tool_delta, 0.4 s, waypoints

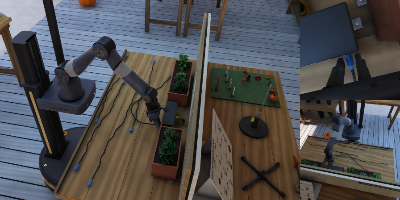R 85 1179 1101, 26 97 -5, -19 0 -98, 24. Base. Camera 1222, 2 67 74, 100 -3 0

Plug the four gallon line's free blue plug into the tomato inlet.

R487493486500499500500 B500500500
